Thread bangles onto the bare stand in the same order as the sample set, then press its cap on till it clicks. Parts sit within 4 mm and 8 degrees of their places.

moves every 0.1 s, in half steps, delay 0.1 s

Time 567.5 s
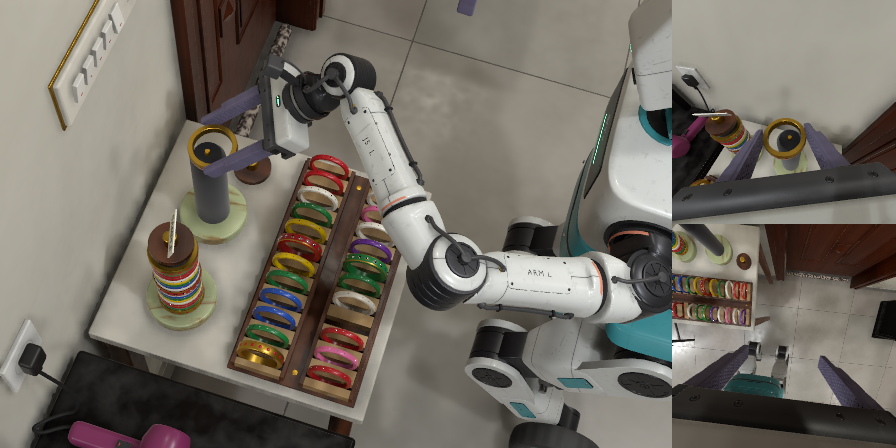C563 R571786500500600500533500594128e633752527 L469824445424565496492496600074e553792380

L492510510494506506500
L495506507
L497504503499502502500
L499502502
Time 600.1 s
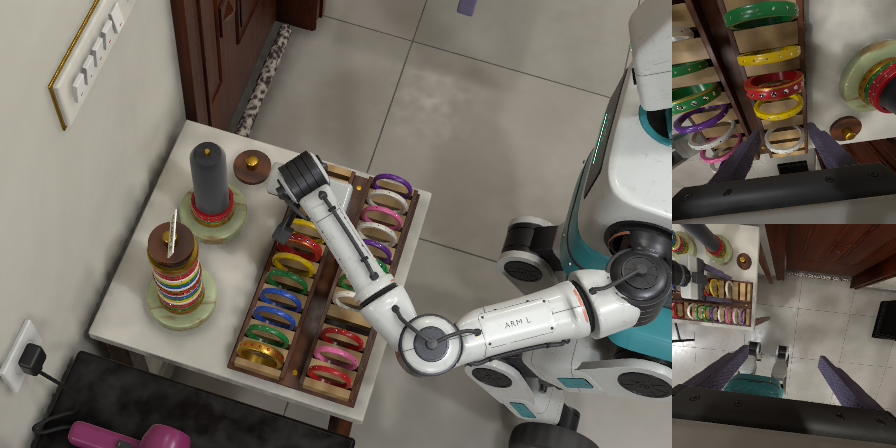C563 R571786500500600500533500594128e633752527 L514874449511593535404500530087e552826367

hold
hold
hold
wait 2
L500480500e498482499
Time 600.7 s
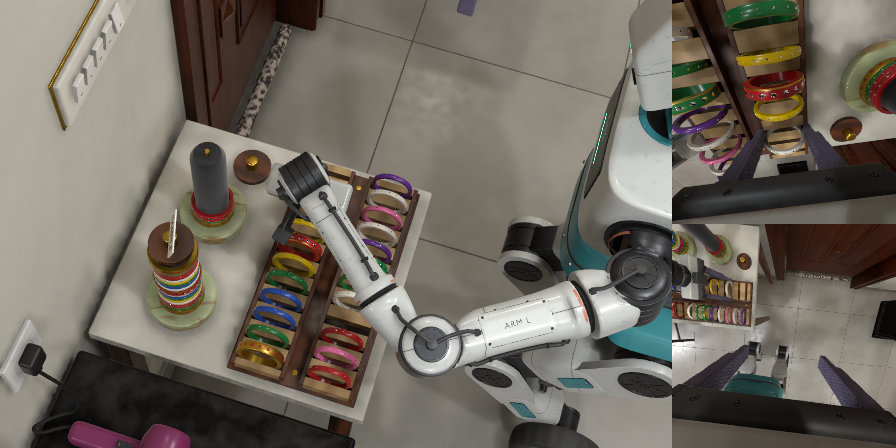C563 R571786500500600500533500594128e633752527 L514874449511593535404500529070e552826367

L498460499499502502500
L494450498495506509500
L492448499486510514500
L485444499479514522500
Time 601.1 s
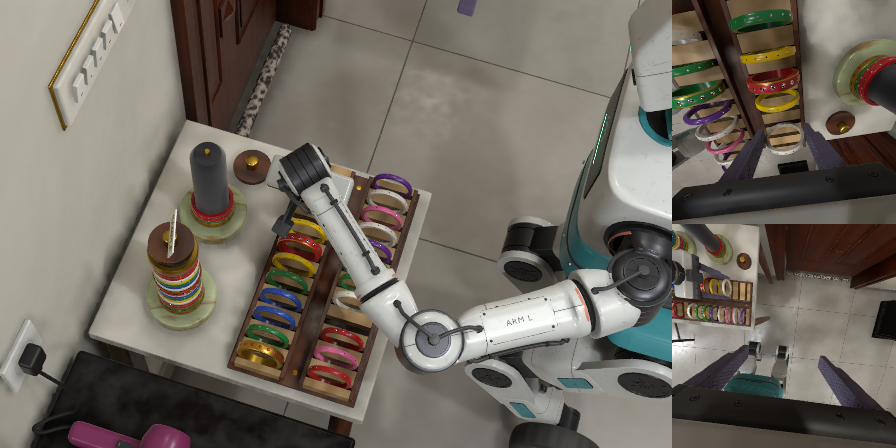C563 R571786500500600500533500594128e633752526 L513865448508594533405497532070e551819369

L482440498473518528500
L476434496470522532500
L470432495466524535500
L463430495465524538500
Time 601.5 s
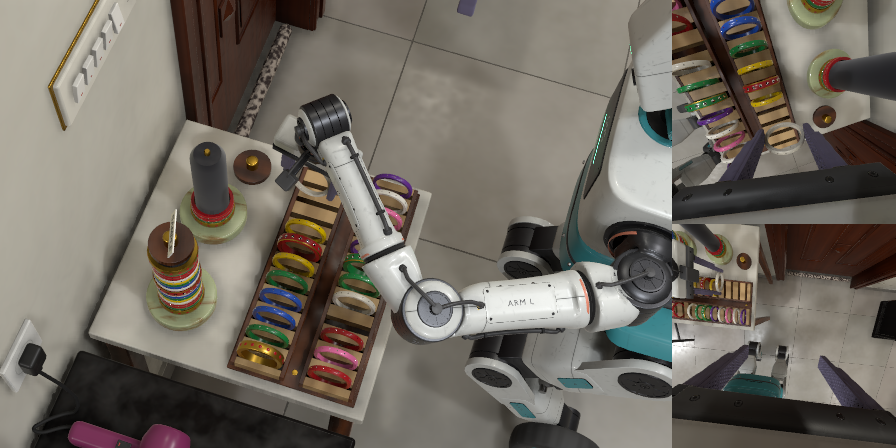C563 R571786500500600500533500594128e633752526 L509852448491599513413486548070e550807379

L457428495464526540500
L451426493464526542500
L447428494464526542500e512446532
L441432494464526542500
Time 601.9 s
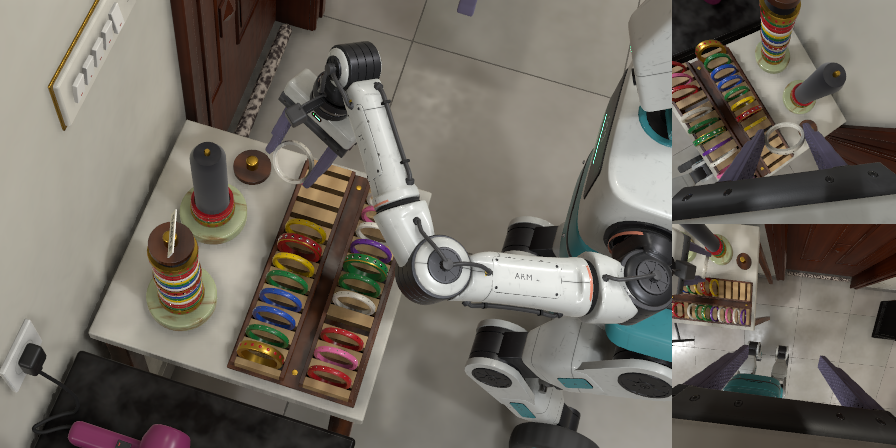C563 R571786500500600500533500594128e633752526 L499836447462592491430478568070e552796387

L436438494462526541500
L430452494462526541500
L427462497464528542500
L428478500464528542500
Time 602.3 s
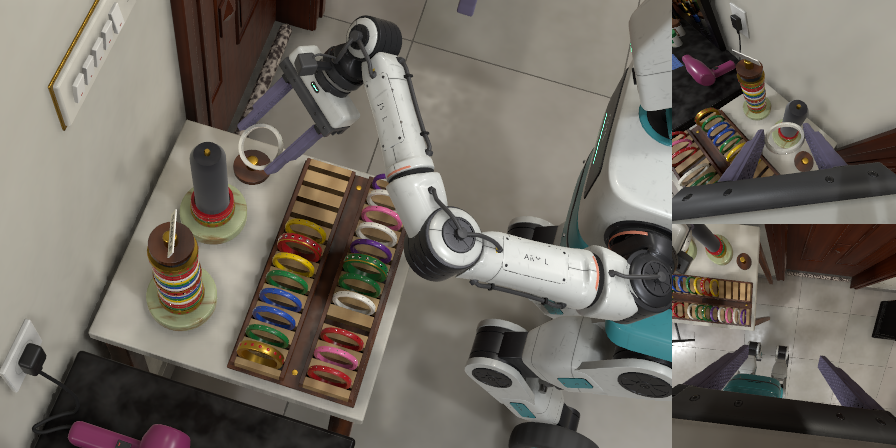C563 R571786500500600500533500594128e633752527 L484824445433571477452482586070e553791390

L430492498465526538500
L442510501472522530500
L457518501479518524500
L473518503484512515500
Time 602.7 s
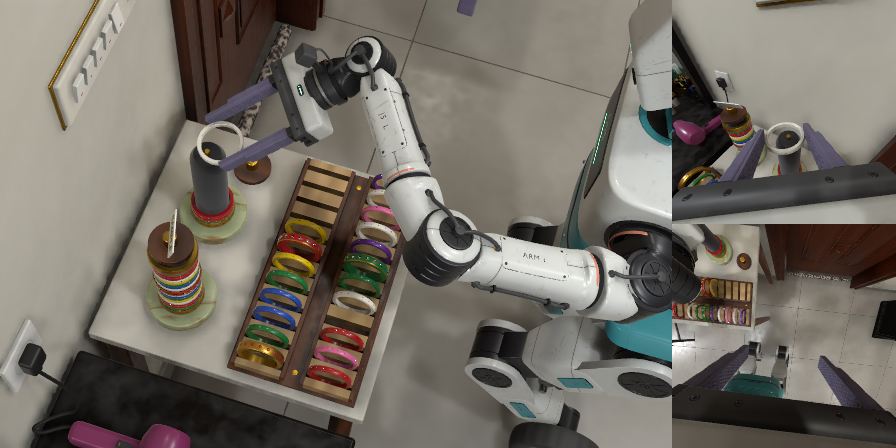C563 R571786500500600500533500594128e633752527 L471823445414545477472495596070e552794389

L486512503490508509500
L495506502494506504500
L498504499
L498502499
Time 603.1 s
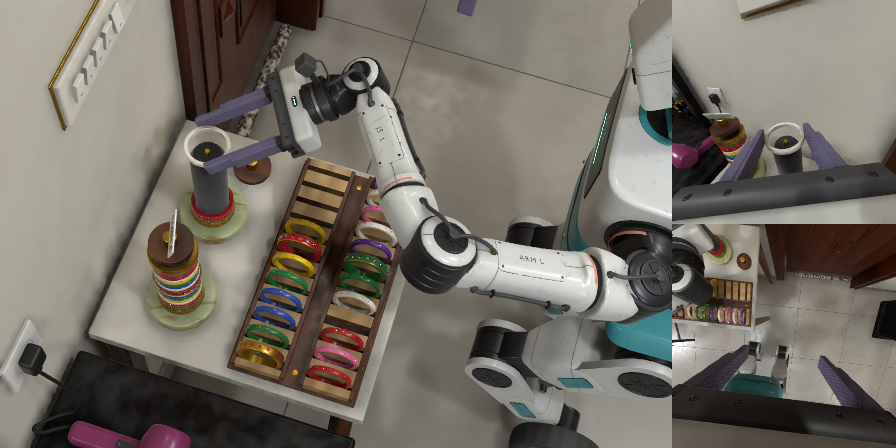C563 R571786500500600500533500594128e633752527 L468825446410538480478500598070e552795388

hold
hold
hold
hold
L500516500e500500500
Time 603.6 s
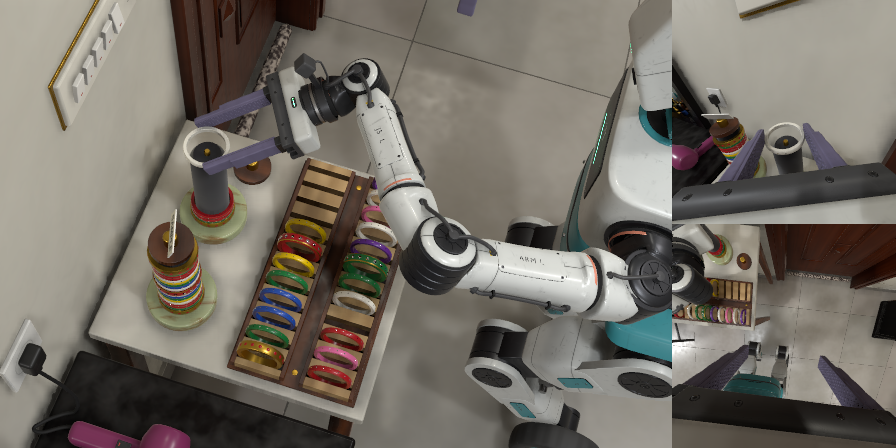C563 R571786500500600500533500594128e633752527 L468826446410538480478500598070e552795388

L500536500
L500554500
L500570500
L500586500
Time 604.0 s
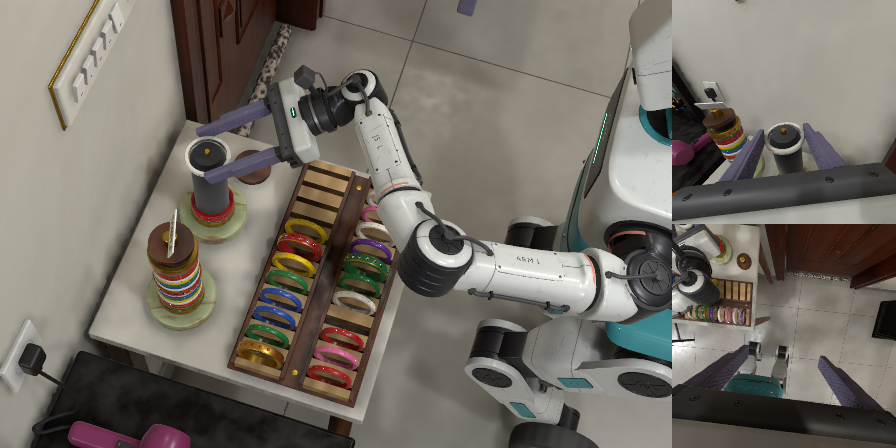C563 R571786500500600500533500594128e633752527 L468837446410538480478500598070e550800388

L500596500
L500592500
L500582500e496534511
L502568501
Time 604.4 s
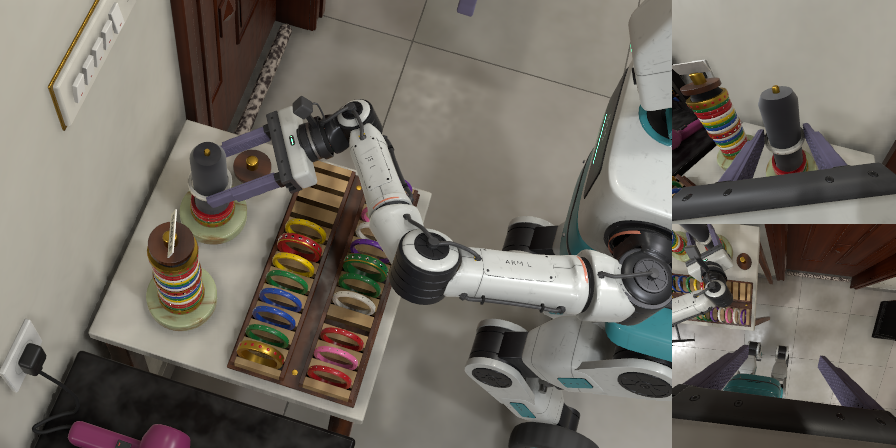C563 R571786500500600500533500594128e633752527 L468857446410538480478500598070e549809390

L500552500
L500536500
L500522500500500500517
L500510500
